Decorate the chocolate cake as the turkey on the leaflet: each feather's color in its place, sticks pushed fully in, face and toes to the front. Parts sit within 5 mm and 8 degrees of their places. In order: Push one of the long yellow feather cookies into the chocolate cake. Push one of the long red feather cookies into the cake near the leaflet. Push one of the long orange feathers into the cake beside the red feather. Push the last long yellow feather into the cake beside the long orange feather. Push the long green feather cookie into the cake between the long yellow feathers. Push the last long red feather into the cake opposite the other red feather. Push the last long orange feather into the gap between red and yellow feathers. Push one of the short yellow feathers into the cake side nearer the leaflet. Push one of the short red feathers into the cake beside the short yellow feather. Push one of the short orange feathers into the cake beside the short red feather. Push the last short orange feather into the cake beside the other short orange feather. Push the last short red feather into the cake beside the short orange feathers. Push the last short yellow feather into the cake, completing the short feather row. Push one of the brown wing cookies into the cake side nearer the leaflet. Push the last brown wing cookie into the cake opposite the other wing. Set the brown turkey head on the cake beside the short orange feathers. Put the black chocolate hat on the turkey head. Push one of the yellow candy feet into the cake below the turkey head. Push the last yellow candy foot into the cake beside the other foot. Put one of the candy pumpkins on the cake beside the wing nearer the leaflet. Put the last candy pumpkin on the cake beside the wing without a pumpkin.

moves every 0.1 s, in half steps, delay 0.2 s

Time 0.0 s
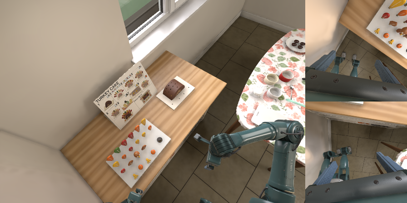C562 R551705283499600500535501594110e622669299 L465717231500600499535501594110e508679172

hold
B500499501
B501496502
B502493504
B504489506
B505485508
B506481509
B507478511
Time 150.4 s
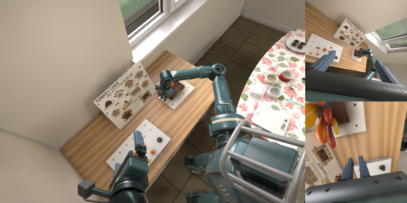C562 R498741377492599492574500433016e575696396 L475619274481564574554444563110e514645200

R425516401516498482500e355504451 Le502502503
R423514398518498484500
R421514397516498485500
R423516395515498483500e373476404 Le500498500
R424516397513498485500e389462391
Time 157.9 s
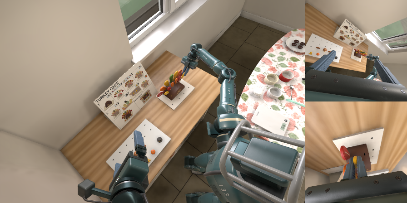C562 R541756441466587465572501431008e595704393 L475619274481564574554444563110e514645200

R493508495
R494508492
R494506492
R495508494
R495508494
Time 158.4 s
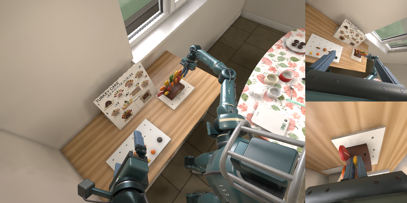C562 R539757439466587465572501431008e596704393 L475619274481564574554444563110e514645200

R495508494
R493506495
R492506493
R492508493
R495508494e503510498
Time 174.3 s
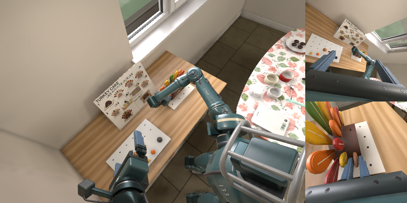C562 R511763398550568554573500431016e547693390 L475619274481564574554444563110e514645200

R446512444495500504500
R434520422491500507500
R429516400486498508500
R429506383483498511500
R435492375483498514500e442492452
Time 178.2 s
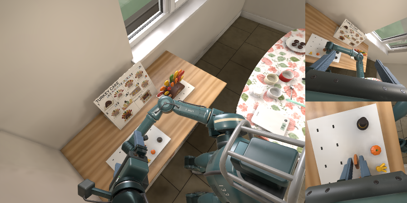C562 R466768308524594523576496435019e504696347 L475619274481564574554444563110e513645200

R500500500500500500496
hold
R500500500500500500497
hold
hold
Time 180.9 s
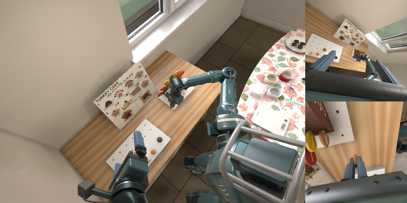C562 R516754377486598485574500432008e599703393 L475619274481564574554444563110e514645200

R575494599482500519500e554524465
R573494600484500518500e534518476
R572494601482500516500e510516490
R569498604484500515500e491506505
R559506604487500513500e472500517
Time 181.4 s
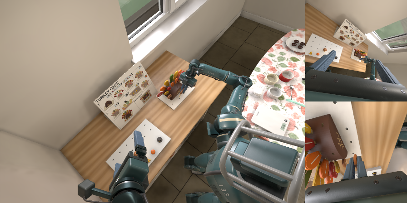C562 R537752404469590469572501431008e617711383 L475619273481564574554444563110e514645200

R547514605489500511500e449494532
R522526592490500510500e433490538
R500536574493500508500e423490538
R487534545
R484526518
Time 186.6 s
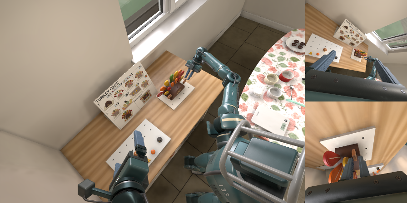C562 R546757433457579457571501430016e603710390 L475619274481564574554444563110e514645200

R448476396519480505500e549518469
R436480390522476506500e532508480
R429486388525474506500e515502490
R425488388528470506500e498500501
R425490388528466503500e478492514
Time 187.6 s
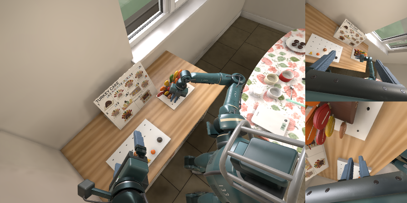C562 R514749378467591476594528480016e609710388 L475619274481564574554444563110e514645200

R424492394529458498500
R422494391528458496500
R422494391526458497500
R422494391525460496500
R423492392523460494500
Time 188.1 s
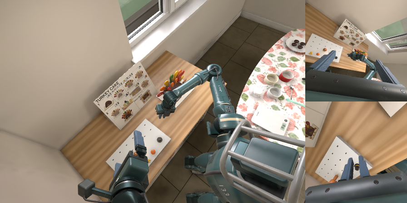C562 R496748351475596489594527521016e574696396 L475619274481564574554444563110e513645199

R422492391522462493500
R424494390519464492500e355458406
R424496390518466491500
R422496388517468492500
R430500398513474494500
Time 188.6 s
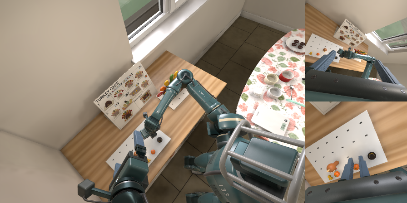C562 R473747318484599504579511560016e530684380 L475619274481564574554444563110e514645200

R437506410509478495500
R453516437505486496500
R471526467502494499500
R485520491
R494508499
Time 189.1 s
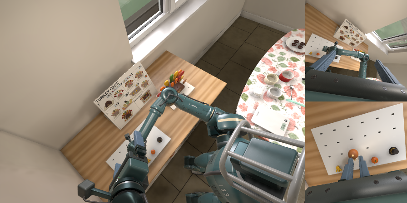C562 R457749295488599511566500575016e507682352 L475619273481564574554444563110e514645200

hold
hold
R500500500500500500533
hold
hold
hold
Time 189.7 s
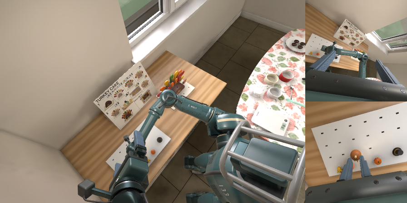C562 R456751295487599511566501575025e506684350 L475619274481564574554444563110e514645200

hold
hold
hold
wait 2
R498514501
R496534501500498500500
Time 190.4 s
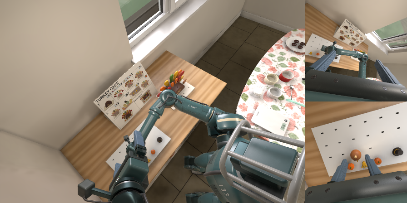C562 R456751295487599511566501575049e506684349 L475619274481564574554444563110e514645200

R491548502
R491552505
R494544505
R498526504
R498510501
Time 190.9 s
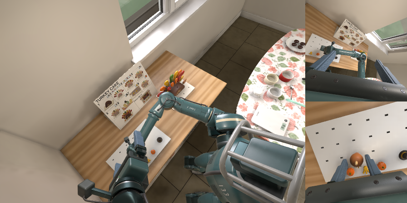C562 R455761295487599511566500575049e505688349 L475619274481564574554444563110e514645200

hold
hold
R500500500501500502495
hold
R500500500500500500495
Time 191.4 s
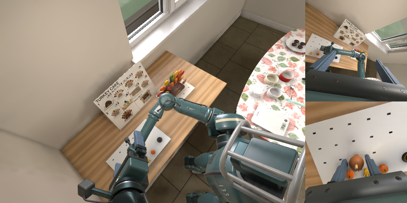C562 R454763296487599511566501575049e505690349 L475619274481564574554444563110e514645200

R500500500500500500495
R500500500500500500495
R500500500500500500495
hold
R500500500500500500495
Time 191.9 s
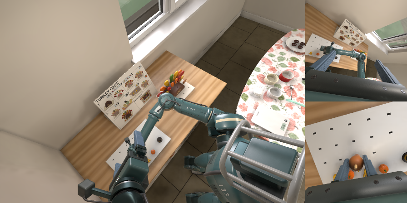C562 R454763295487599511566501576037e505690349 L475619274481564574554444563110e514645200

R500500500500500500495
R500500500500500500504
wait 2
R500478500
R502458503
R509454511
R518462526e518474529
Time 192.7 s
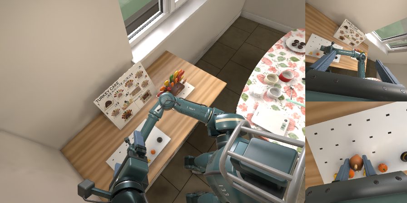C562 R454760296486598511566501575035e505689349 L475619274481564574554444563110e514645200

R532468554e531470549
R549470579e549480576
R561474594e566488591
R567474608502502499500
R571476612
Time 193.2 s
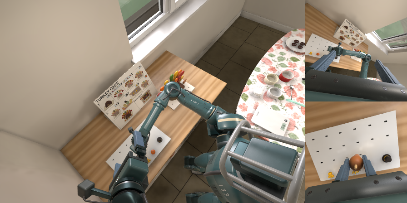C562 R463751309486598511565501576035e512683360 L475619274481564574554444563110e514645200

R569478611
R569480611
R571480612500502500500
R571480612
R569480614
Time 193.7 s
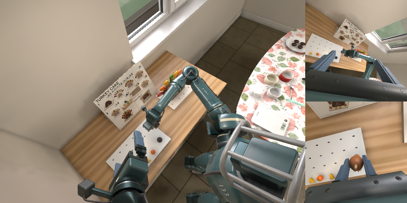C562 R481744339486598511566501575035e537684385 L475619274481564574554444563110e514645200

R566482611502502499500
R566482611
R569482614
R567482615e602550497
R567484615502502499500e587552490
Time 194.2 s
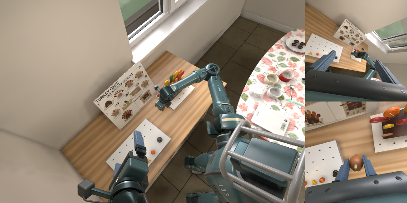C562 R499739369486598511567501574035e570694396 L475619274481564574554444563110e514645200

R567486615e573548486
R566488613e563540483
R565492612500502500500e558524483
R557498598e547502486
R549504581e540488489
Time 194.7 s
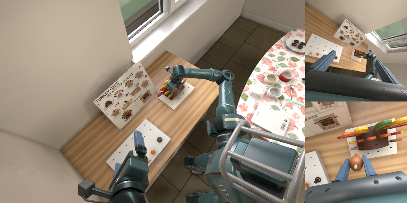C562 R517735399486598511568501574035e593707394 L475619274481564574554444563110e514645200

R532512557e527492492
R518518532e513502494
R507514515
hold
hold
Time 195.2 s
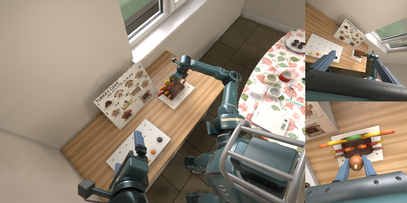C562 R526738416486598512568501573035e602707391 L475619274481564574554444563110e514645200

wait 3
R499504498
R497510500
R497510500
R498508501
R500506500
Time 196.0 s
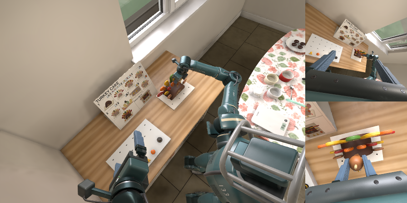C562 R526739416486598512568501573035e603708391 L475619274481564574554444563110e514645200

R500508500
R500512500
R500512500
R502512499
R500512500
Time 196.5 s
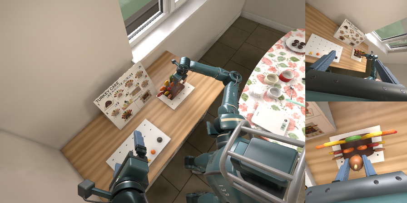C562 R526742416486598512568501573035e603708390 L475619274481564574554444563110e514645200

R500510500
R500510500
R500512500
R500512500
R500512500
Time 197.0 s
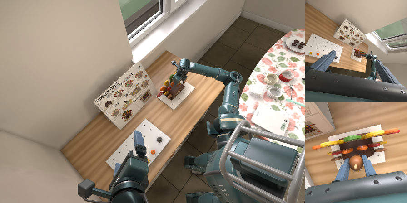C562 R526745416486598512568501573035e604708390 L475619274481564574554444563110e514645200

R500510500
R500510500
R500508500
hold
hold
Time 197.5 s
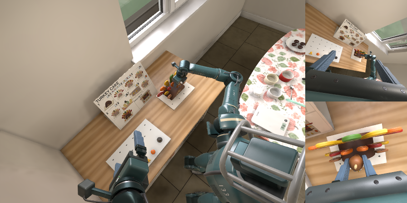C562 R526748416486598512568501573035e605708390 L475619274481564574554444563110e514645200

R500502500499500498512
hold
hold
hold
hold
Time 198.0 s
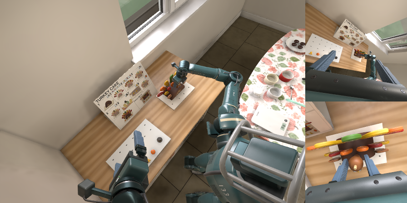C562 R526748416487598512568500573047e605707390 L475619274481564574554444563110e514645200

hold
R502494499
R505472496501500502500
R507450492e496504501
R502450483e494504502
R492464471e488502504
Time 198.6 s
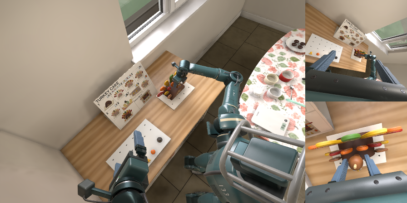C562 R526746415486598512568501573047e605707390 L475619274481564574554444563110e514645200

R478482443
R463498414
R450512391
R445520381499498498500e451482518
R444526376e432476520
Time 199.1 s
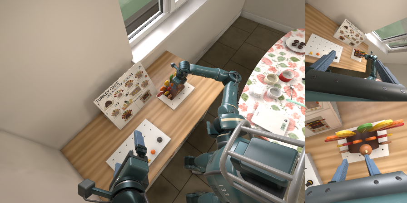C562 R522738403486598512568501573047e602707391 L475619274481564574554444563110e514645200

R442528375500498500500e415470518
R444530376
R444528376498498501500
R446532372497498500500
R450534371497498500500
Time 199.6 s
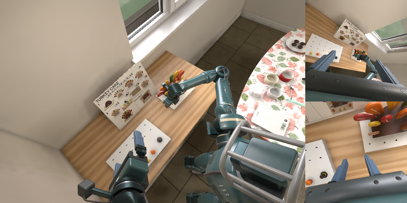C562 R508745370487598512567500574047e582699396 L475619274481564574554444563110e514645200

R454534371e358470469
R460536371498498501500e360472455
R468538385
R475538403498498501500
R482538438
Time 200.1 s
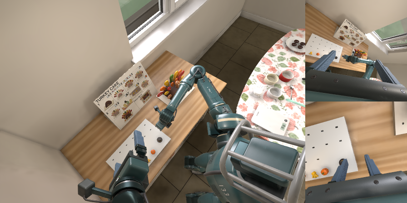C562 R496754335487599511566500575047e546691390 L475619274481564574554444563110e513645200

R490536467
R494522489
hold
hold
R500502500500500500495
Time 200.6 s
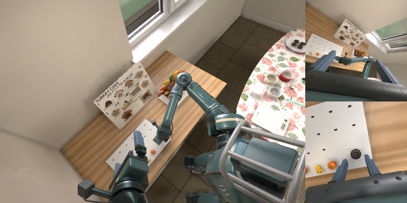C562 R492763320487599510566501576047e530692381 L475619274481564574554444563110e514645200

R498514501
R495530504500498500495
R494540505
R495538504500500500495
R497528502
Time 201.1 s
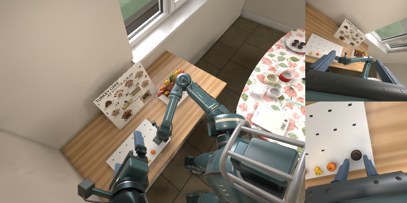C562 R492766320487599510565501576038e530694381 L475619274481564574554444563110e514645200

R498516501500500500495
R498508501
R498502501500500500495
hold
R500500500500500500495
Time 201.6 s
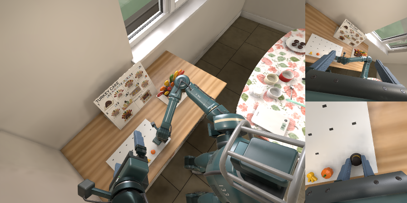C562 R491773321487599510565501576028e529697380 L475619274481564574554444563110e514645200

hold
hold
R501484504500500500505
R504466512
R512454534
R520450561e565476538
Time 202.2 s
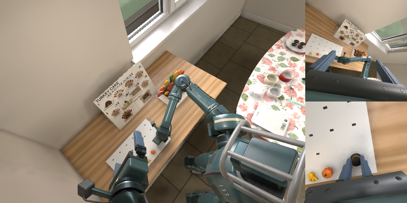C562 R491771322487599510565501576023e529696381 L475619274481564574554444563110e514645200

R530446586500502500500e597482549
R536440604
R541440613502502499500
R542442615
R545446615502502499500
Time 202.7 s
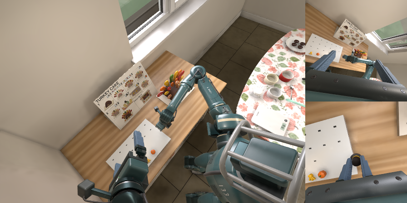C562 R497756343486599510566501575023e551692392 L475619274481564574554444563110e514646200

R546446614
R547446615502502499500
R549446617502504499500
R547448615e564532488
R549450617e549530487
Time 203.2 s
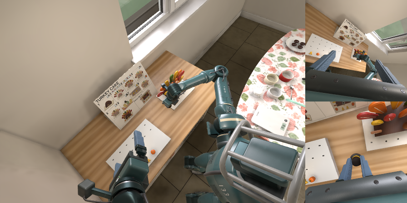C562 R509741374487599511567501574023e583699396 L475619274481564574554444563110e514645200

R549452617502502499500e540518489
R547456615e534496491
R542466602e531476494
R534478582e522470496
R522496557e519478495
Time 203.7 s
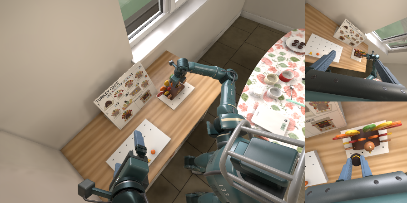C562 R522728405487599511568501573023e597705393 L475619274481564574554444563110e514645200

R510510533503502500500e515484496
R503512513e506494498
R501504504
hold
hold
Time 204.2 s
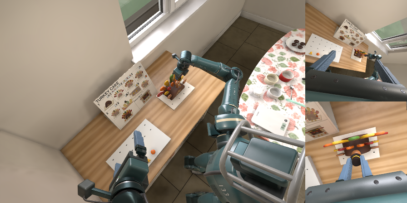C562 R526728415487598513569500573023e602700392 L475619274481564574554444563110e514645200

hold
R499504498
R499510498
R499512498
R498512497499500498500
R498512497
R499510498
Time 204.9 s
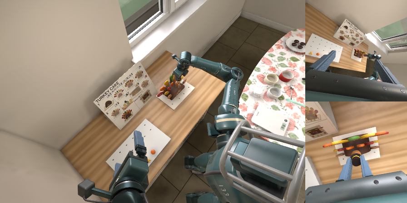C562 R526730415487598513569499572023e602700392 L475619274481564574554444563110e514645200

R499510498
R499510498
R499512498
R500512500
R500512500
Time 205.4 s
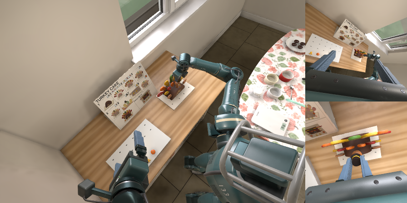C562 R526733415488599512569499572023e602700391 L475619274481564574554444563110e514645200

R500512500
R500512500
R500512500
R501510502
R502510503
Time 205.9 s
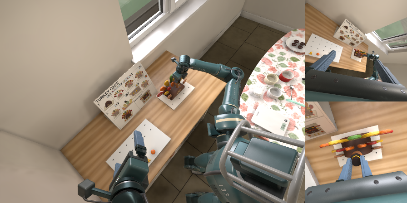C562 R526736415488599512569499573023e603700391 L475619274481564574554444563110e514645200

R504508505
R502504503
R501502502
hold
hold
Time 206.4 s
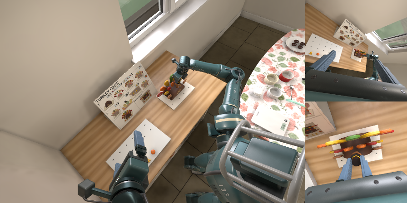C562 R526738415488599512569499572023e604700391 L475619274481564574554444563110e514645200

R500500500500500500513
hold
hold
hold
hold
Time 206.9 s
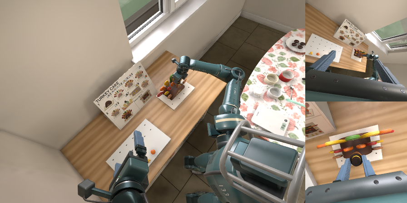C562 R526739415488599512569499572032e604700391 L475619274481564574554444563110e514645200

hold
R500498500
R503482498
R504464492
R498462481
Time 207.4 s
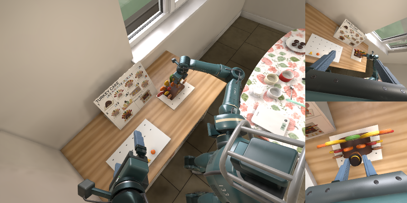C562 R526738415488599512569499572036e604700391 L475619274481564574554444563110e514645200

R487474467e488506504
R471488441501500502500
R457498417
R447508397504500502500
R442514390504498505500
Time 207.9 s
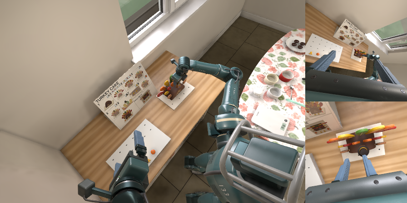C562 R522731405487598513569500573036e602700392 L475619274481564574554444563110e514645200

R438516386504498505500
R438516386504500505500
R438518386505500506500
R438520389503498508500
R439520387503498508500
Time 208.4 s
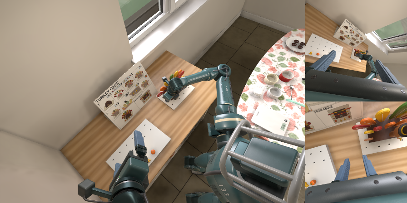C562 R507735375484597517568499573036e586697396 L475619274481564574554444563110e514645200

R438522386505498506500e370494483
R440522385505498506500e365494471
R440522385503500508500e363496455
R442524388503500508500e372498443
R443524385505498506500
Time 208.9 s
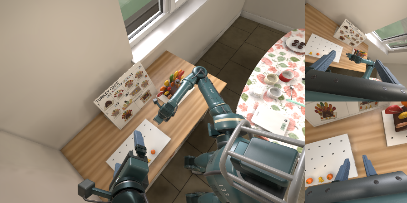C562 R491741343478595521567500574036e552695392 L475619274481564574554444563110e513645200

R443524385505498506500
R443526382505498506500
R444528384503498508500
R444528384503498508500
R443530385504498505500
